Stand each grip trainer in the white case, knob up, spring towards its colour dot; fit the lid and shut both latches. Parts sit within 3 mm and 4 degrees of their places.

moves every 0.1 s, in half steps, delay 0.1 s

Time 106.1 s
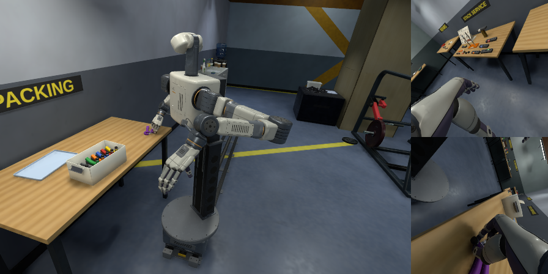C526 R409688643458591497509500400004t515533624i516560626m507544568r490540560l479540554e473579669 L483617396500600499576500565096t515512623i521394624m504394625r487393622l472396602e578581442

R493472504502500499500t501506498i501493498l500501499
R483452501t500505499i500495498r499502500
R475438499502500501500t500504499m500500501
R468428497i501496499m500500502r500501501l500500501e489444501
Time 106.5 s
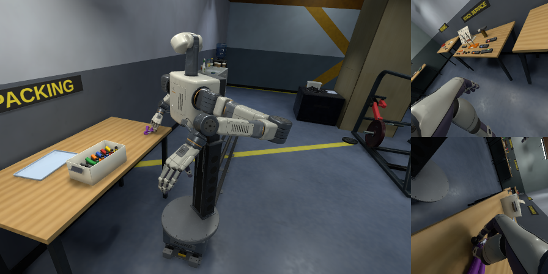C526 R407683644458591498509501400004t515532624i516559626m507544565r490541558l479541553e472573669 L483616397500600499576500565096t515512623i521394624m504394625r487393622l472396602e578581442

R464418496e490438499
R463412490500498500500r500500501l500499501e488434497
R465402484500494500500e494432492
R463404469500488500500e481436493
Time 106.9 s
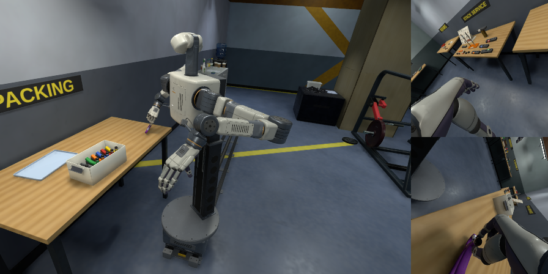C526 R400667642458591498510502400005t516532624i516560626m507544567r490542559l478540554e470560669 L483616396500600499576500565096t515512623i521394624m504394625r487393622l472396602e578581442

R453410454500484500500t500506499m500500501r500500501e470446496
R440424440499484502500e454458500
R431434433499484502500e443470503
R429444428500484500500e430480505
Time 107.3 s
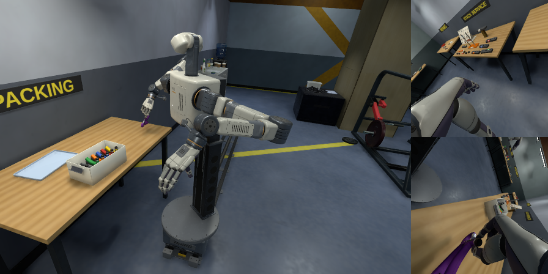C526 R392651635459591494518502402005t516532625i516560626m507544568r490542560l478540554e465553668 L483617396500600499576500565096t515512623i521394624m504394625r487393622l472396602e578581442

R426452423498482499500e427498509
R424462423498482499500e424518512
R425470425499484502500e419520507
R433476434499488502500
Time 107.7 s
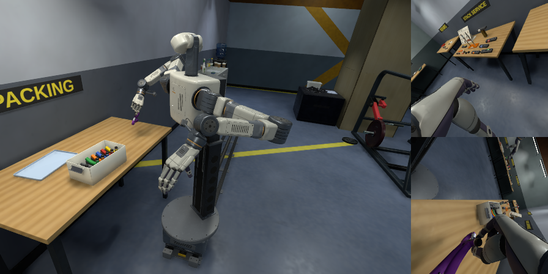C526 R378642620460591489530501404004t516532625i516560626m507544568r490542560l478540554e450551670 L483617396500600499576500565096t515512623i521394624m504394625r487393622l472396602e578581442

R448486448499490502500
R467494468500494500500
R487498486
hold
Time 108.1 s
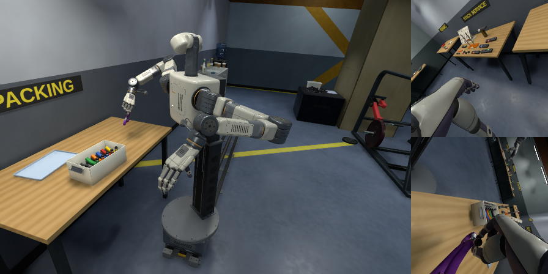C526 R367639609461591486537502407004t516532625i516560626m507544568r490542560l478540554e437554670 L483617396500600499576500565096t515512623i521394624m504394625r487393622l472396602e578581442

R502500501499500502500
hold
hold
hold
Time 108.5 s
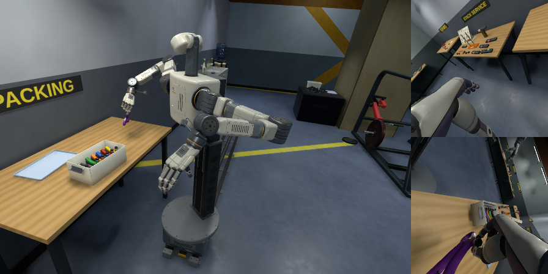C526 R367639609460591486537502407004t516532625i516560626m507544568r490542560l478540554e437554670 L483616396500600499576500565096t515512623i521394624m504394625r487393622l472396602e578581442

B500500507
B500500518
B500500531
B500500543
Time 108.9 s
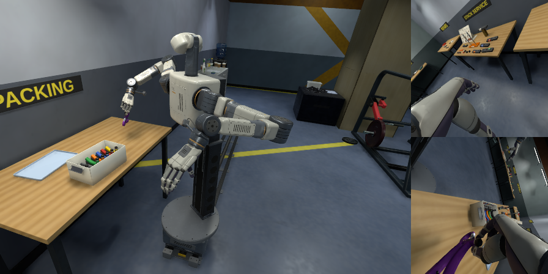C526 R366639606461591485539501408004t516532625i516560626m507544568r490542560l478540554e434554668 L486616396500600499575500567096t515512623i521394624m504394625r487393622l472396602e580581443

B500500555
B500500563
B500500570
B500500574
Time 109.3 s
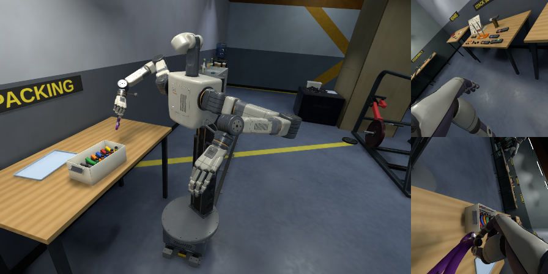C526 R358639582464591478554502416004t516532625i516560626m507544568r490542560l478540554e412554654 L514617397500600499562500579096t515512623i521394624m504394625r487393622l472396602e601581463

B500500577
B500500579
B500500577
B500500572
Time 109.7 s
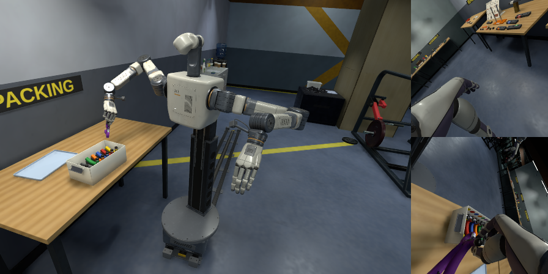C526 R355639554469591472570502429004t516532625i516560626m507544568r490542560l478540554e395554638 L545617404500600499545500589096t515512623i521394624m504394625r487393622l472396602e615581483

B500500566
B500500557
B500500545
B500500534
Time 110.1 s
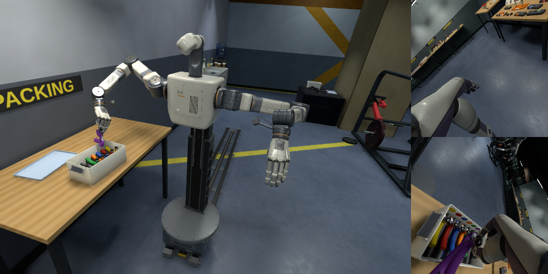C526 R358639527475591466583502444004t516532625i516560626m507544568r490542560l478540554e381554617 L573617417500600499526500596096t515512623i521394624m504394625r487393622l472396602e626581508

B500500521
B500500509
hold
hold
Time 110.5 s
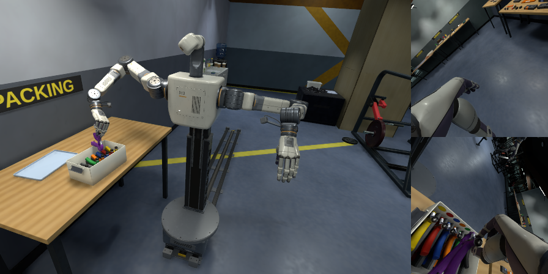C526 R360639517478591465586502450004t516532625i516560626m507544568r490542560l478540554e376554609 L582617423500600500519500598096t515512623i521394624m504394625r487393622l472396602e629581517

hold
hold
R499478489507492498500t500508497i501494498
R498460477514484496500t500509497i501492498m500500498r500500499
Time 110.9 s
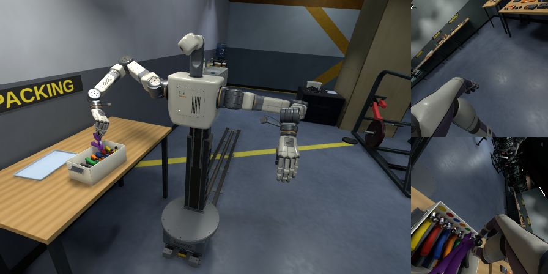C526 R360639518478591465586502450004t516532625i516560626m507544568r490542560l478540554e376554608 L582617423501600500520500598096t515512623i521394624m504394625r487393622l472396602e628581517

R494454453520476495500t500510497i501491498r500500498l500501499
R493466434522472496500m500500497r500501497
R492484417524470496500i501491497m500501498l500501498
R493502415524470496500t499508498
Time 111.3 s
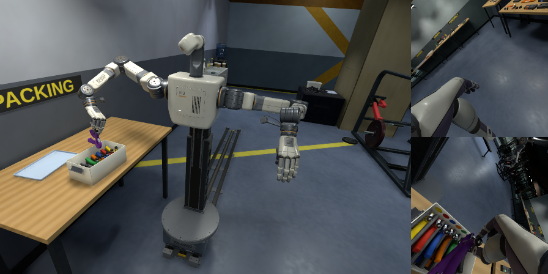C526 R359631510485595472593504462003t516534624i516560626m507544566r490542559l478541553e369555600 L582617423501600500520500598096t515512623i521394624m504394625r487393622l472396602e628581517

R494518415524470496500
R494528424523470498500
R497534437520474502500
R498532456516480502500
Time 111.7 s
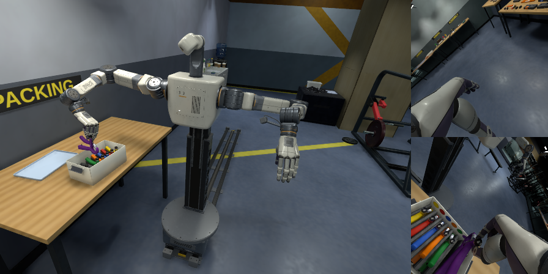C526 R358635493492599487599506486004t515533624i516559626m507545565r490543557l478541552e354572575 L582617423501600500520500598096t515512623i521394624m504394625r487393622l472396602e628581517

R500522477
R500508492504496501500
hold
hold
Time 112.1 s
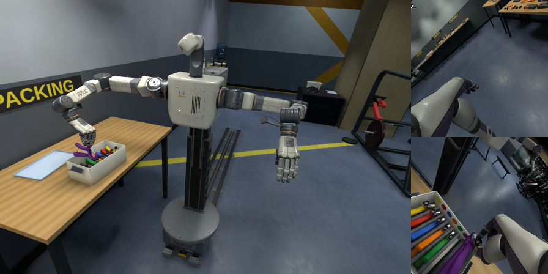C526 R358639489492599492599507493004t515532625i516559626m507545565r490543557l478541552e352577569 L582617423501600500520500598096t515512623i521394624m504394625r487393622l472396602e628581517

Rt502510497i501493498m500500499
R500508500502502501500
R502524501509506498500
R502542501509508498500
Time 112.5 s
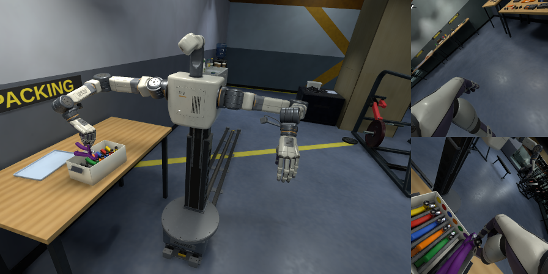C526 R358639489492599492599508493004t516533624i516559626m507545564r490543557l478541552e352577569 L582617423501600500520500598096t515512623i521394624m504394625r487393622l472396602e628581517

R502556501
R500560500502502501500
R500560500
R498554499
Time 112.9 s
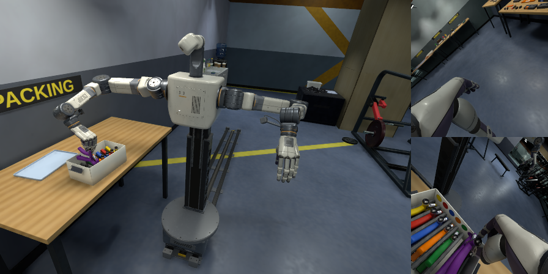C526 R358650489492600497599507489004t516533624i516559626m507545564r490543557l478541552e352581566 L582617423501600500520500598096t515512623i521394624m504394625r487393622l472396602e628581517

R500550500
R500544500
R502546501
R500546500
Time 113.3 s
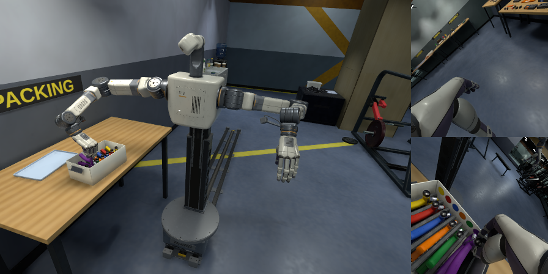C526 R358659489492600497599507489004t516533624i516560626m507545564r490543557l478541552e352583564 L582617423501600500520500598096t515512623i521394624m504394625r487393622l472396602e628581517

R500542500
R500534500
R500526500
R499516502
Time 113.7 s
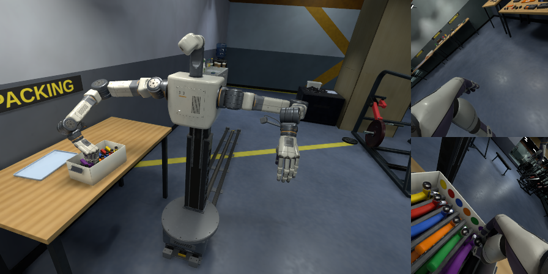C526 R358668489492600497599507489004t516533624i516560626m507545564r490543557l478541552e352586562 L582617423501600500520500598096t515512623i521394624m504394625r487393622l472396602e628581517

hold
hold
hold
hold
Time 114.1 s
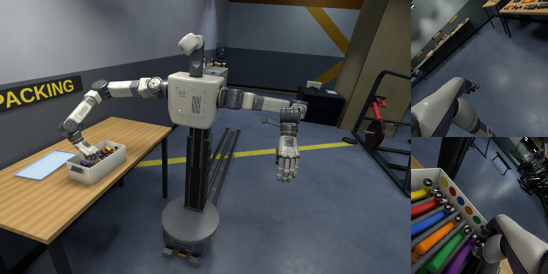C526 R358669489492600497599508489004t516533624i516559626m507545564r490543557l478541552e352587562 L582617423500600500520500598096t515512623i521394624m504394625r487393622l472396602e628581517

R502502499
Rt500507498i501494498
R503502497t500502500i500498500
R502504499t500499500i500501500
Rt500497500i499503500
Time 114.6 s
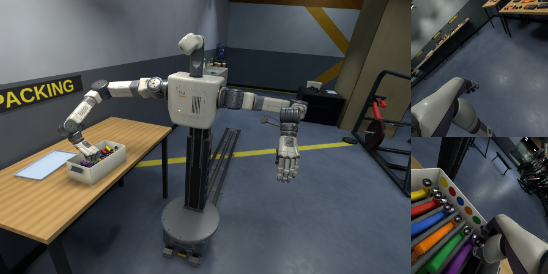C526 R358669489492600497599508489006t515532625i516560626m507545564r490543557l478541552e352587562 L582617423500600500520500598096t515512623i521394624m504394625r487393622l472396602e628581517

Rt500496500i499505500
hold
Rt500499500i500504500m500500502r500500502l500500502
Rm500498504r500499504l501498502
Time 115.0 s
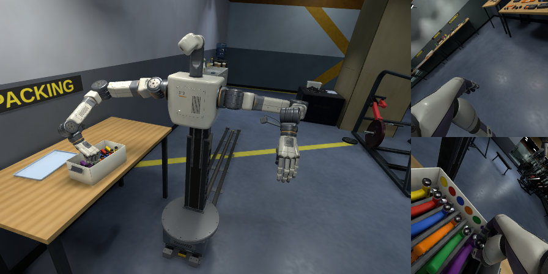C526 R359669489492600497599508489011t515528625i515565626m507545564r490543558l478541552e352587562 L582617423501600500520500598096t515512623i521394624m504394625r487393622l472396602e628581517

Ri500501500m500499503l501498503
Rm500498505r499500503l500499502
R500496500m500498504r500500502l500500502
R498484499i500499499m500499504r500500502l500500502
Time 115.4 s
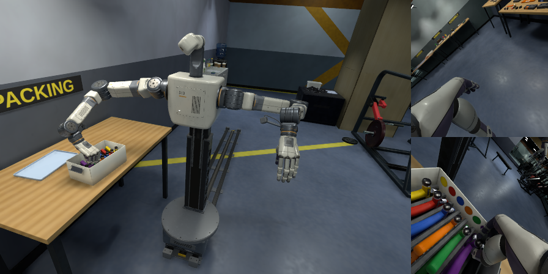C526 R359669489492600497599508489011t515529625i515566626m507543569r490542562l478539555e352587562 L582617423501600500520500598096t515512623i521394624m504394625r487393622l472396602e628581517

R498466499r500500502
R498444499m499501502r500500502l500500502
R498426501
R498420501m500501502r500499501l501500502
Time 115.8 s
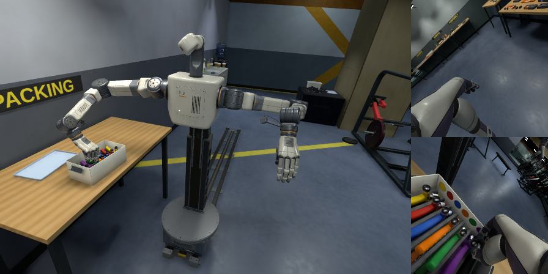C526 R358660489492600497599508489010t515529625i515565625m506542572r490542564l478539558e352583564 L582617423501600500520500598096t515512623i521394624m504394625r487393622l472396602e628581517

R498424501r500499501
R500444500501500498500
R500462500r500499501
R500482500
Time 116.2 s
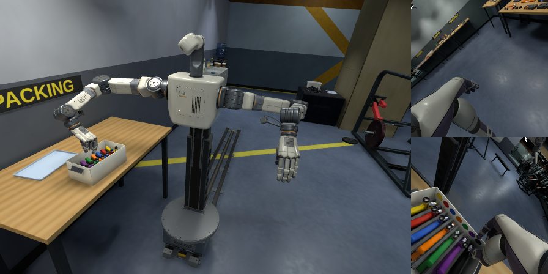C526 R358648489492600497599507489010t515529625i515565625m507543574r490541565l479539559e352580566 L582617423500600500520500598096t515512623i521394624m504394625r487393622l472396602e628581517

hold
hold
hold
R504506516501510496500
R508514531502518494500
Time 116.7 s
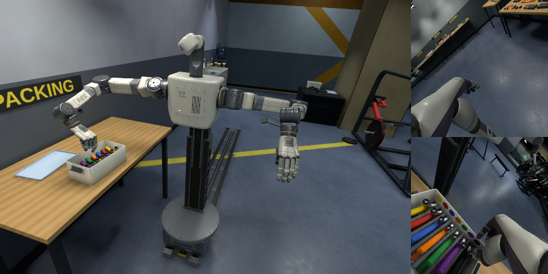C526 R358647489493600497599507489010t515529625i515565625m507543574r490540566l479539559e352580567 L582617423501600500520500598096t515512623i521394624m504394625r487393622l472396602e628581517

R509526542503526490500
R510536540503526490500
R506540531501524490500
R505536520500520492500
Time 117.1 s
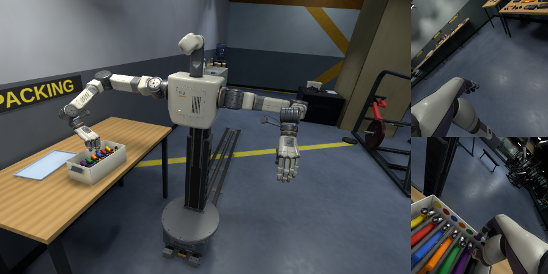C526 R360653497499600500596501471010t515529625i515565625m507543574r490540566l479539559e353574573 L582616423500600500520500598096t515512623i521394624m504394625r487393622l472396602e628581517

R503524511
hold
hold
R500500500
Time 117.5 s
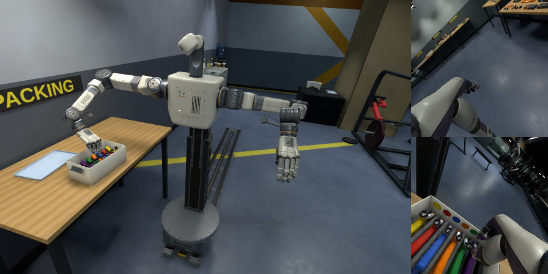C526 R361656499501600500594499467010t515529625i515565625m507543574r490540566l479539559e354573574 L582617423500600500520500598096t515512623i521394624m504394625r487393622l472396602e628581517

hold
R500508500
R500524500
R500540500
R500550500
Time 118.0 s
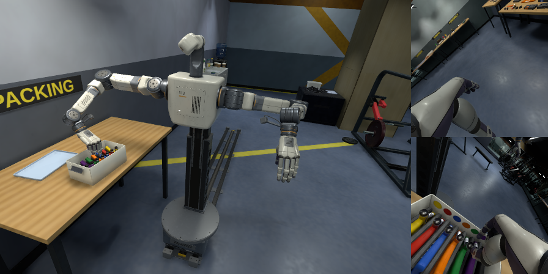C526 R361660499501600500594499467010t515529625i515565625m507543574r490540566l479539559e353575573 L582617423500600500520500598096t515512623i521394624m504394625r487393622l472396602e628581517

R498548499
R500542500
R500528500
R502514501
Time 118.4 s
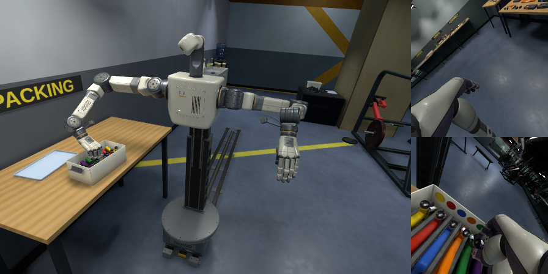C526 R360668499501600500594499467010t515529625i515565625m507543574r490540566l479539559e353578571 L582617423501600500520500598096t515512623i521394624m504394625r487393622l472396602e628581517

hold
hold
Rt500505500i500496500
hold
Rt500505500i500496500
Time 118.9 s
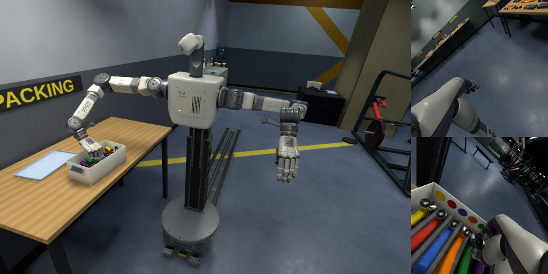C526 R361669499501600500594499467007t515531625i515563625m507543574r490540566l479539559e353579570 L582617423501600500520500598096t515512623i521394624m504394625r487393622l472396602e628581517

Rt500505500i501496500
Rt499500499i500498500
Rt500504498i500496499
Rt501509497i501492497m500500498r500500498l500500498
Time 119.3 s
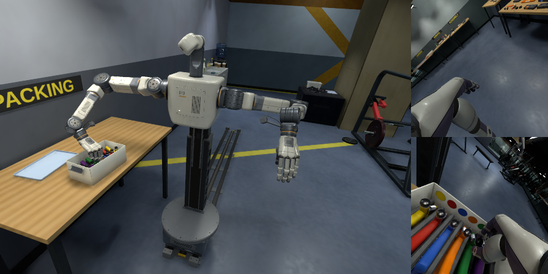C526 R361669499501600500594499467004t515533624i515561625m507543574r490540566l479539559e353579570 L582617423501600500520500598096t515512623i521394624m504394625r487393622l472396602e628581517

Rt501513496i502490496m500500497r500500497
Rm500500497r500500497l501500497
Rt501511497m500500497r500500497
R502498499m500500497r500500497l501501498
Ri501490497m500500497r500500497l500500498
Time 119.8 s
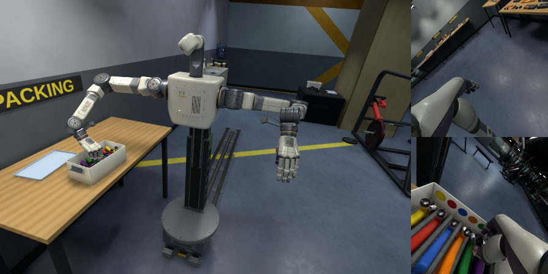C526 R361669499501600500594499467002t515534624i516560625m507543570r490540562l479539556e353579570 L582617423501600500520500598096t515512623i521394624m504394625r487393622l472396602e628581517

R502500499
Rm500500497r500500497l500500498
hold
Rm500500497r500501498l500501498
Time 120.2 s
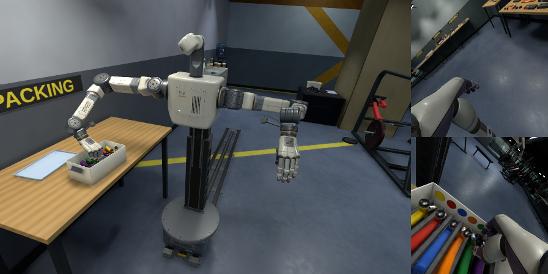C526 R361669499501600499594499467002t515534624i516561625m507543566r490540558l479540553e353579570 L582617423501600500520500598096t515512623i521394624m504394625r487393622l472396602e628581517

hold
Rt501508498i501492498
Rt500503499i500497499m500500501
Rt500499500i500501500r500499501l500499501
Rt500497500i500503500
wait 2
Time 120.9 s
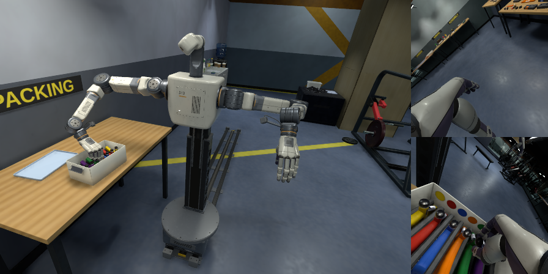C526 R361669499501600500594499467007t515532624i515564625m507543565r491540559l478539553e353579570 L582617423501600500520500598096t515512623i521394624m504394625r487393622l472396602e628581517

R500498500t500497500m500500502r500500502l501500502
R500484500l500500502
R500468500m499500507r499501504l500501504
R500442500i500501500l500500503
R502426501r500501503l500500503
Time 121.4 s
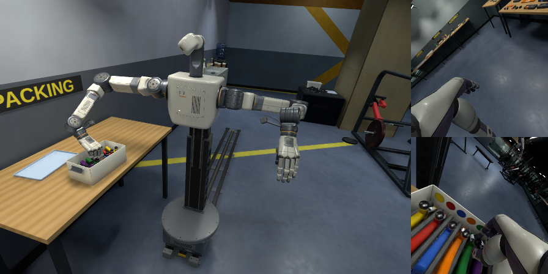C526 R361665499501600500594499467009t515529624i515564625m506543570r490540562l478540556e353576572 L582617423501600500520500598096t515512623i521394624m504394625r487393622l472396602e628581517

R500418500m500500502r500500502
R500424500m500500502r500500502l500500502
R500442500r500500502
R500462500
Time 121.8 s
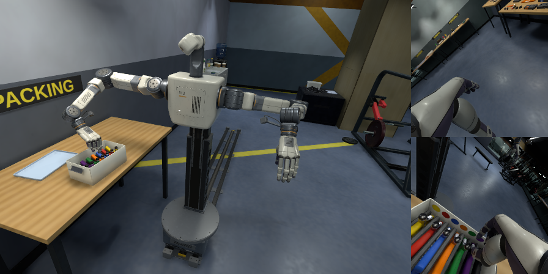C526 R361652499501600499594499467010t515529624i516565625m506543573r490540564l478540559e354571575 L582617423500600500520500598096t515512623i521394624m504394625r487393622l472396602e628581517

R500482500
hold
hold
hold
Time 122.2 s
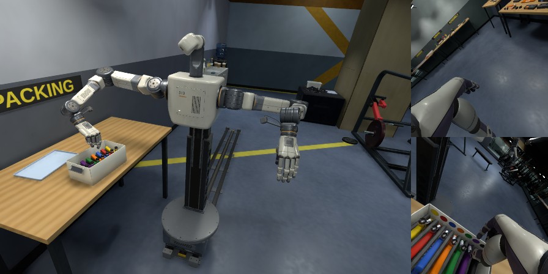C526 R361647499501600500594499467010t515529624i516565625m506543574r490541566l478540559e354569577 L582617423501600500520500598096t515512623i521394624m504394625r487393622l472396602e628581517

B500500497
R500500500 B500500490
B500500479
B500500468
B500500457
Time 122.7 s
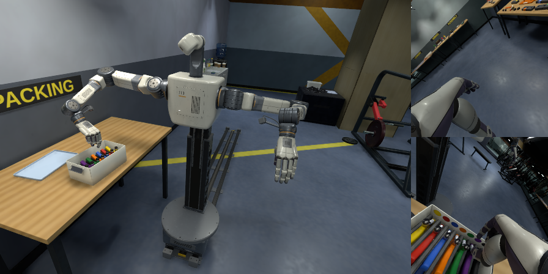C526 R359647504501600500593499463010t515529624i516565625m506543574r490541566l478540559e356569584 L577617419500600500524500597096t515512623i521394624m504394625r487393622l472396602e626581510

B500500448
B500500439
B500500432
B500500427
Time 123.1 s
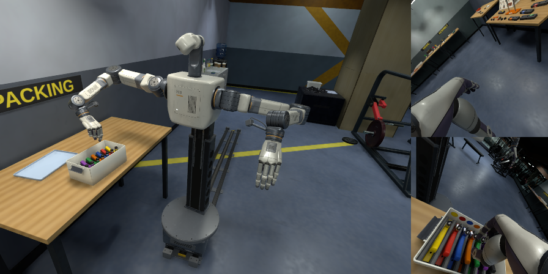C526 R353647527501600499586499448010t515529624i516565625m506543574r490541566l478540559e364569608 L554617408500600500539500592096t515512623i521394624m504394625r487393622l472396602e617581487

B500500423
B500500420
B500500419
B500500420
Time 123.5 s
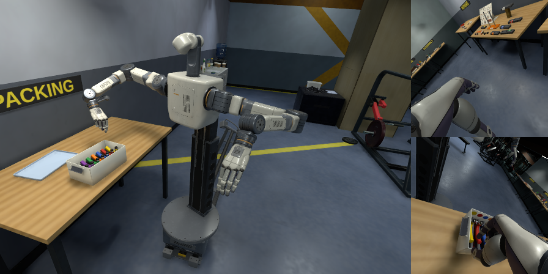C526 R351647560501600499571499430010t515529624i516565625m506543574r490541566l478540559e380569637 L519617398500600500559500581096t515512623i521394624m504394625r487393622l472396602e599581461

B500500422
B500500425
B500500431
B500500438
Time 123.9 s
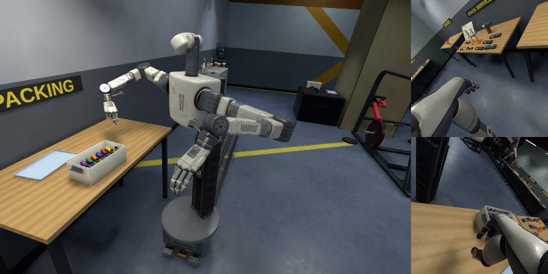C526 R356647592500600499554499416010t515529624i516565625m506543574r490541566l478540559e402569660 L484617396500600500576500565096t515512623i521394624m504394625r487393622l472396602e576581440

B500500446
B500500455
B500500465
B500500476
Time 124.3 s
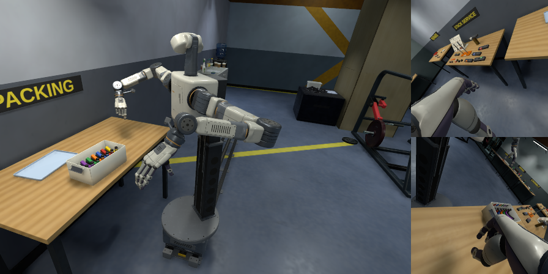C526 R364647613500600499540499409010t515529624i516565625m506543574r490541566l478540559e417569672 L460617400500600499585500553096t515512623i521394624m504394625r487393622l472396602e559581430

B500500487
hold
hold
hold
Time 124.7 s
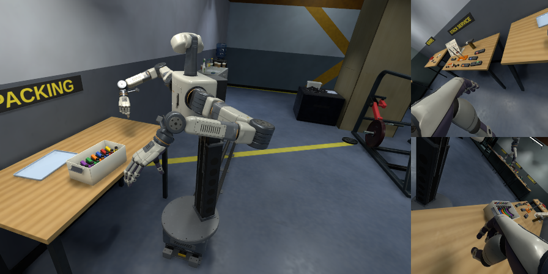C526 R366647617500600499537499407010t515529624i516565625m506543574r490541566l478540559e420569673 L455617401500600499587500550096t515512623i521394624m504394625r487393622l472396602e557581428

hold
hold
R500504500 L500504500
R500516500e500516500 L500516500e500516500
R500534500e500534500 L500534500e500534500
